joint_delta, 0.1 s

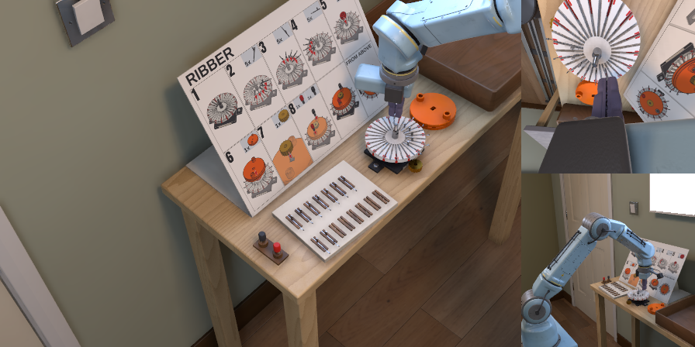R joints 13 38 15 90 -28 62 -127, 616 -29 845, 0 0 -100, 89 46 0, 0. Torso joints 397. Camera 4 796 1887, 51 -40 -77, -69 -72 -8

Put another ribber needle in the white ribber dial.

R514511507513496475472499
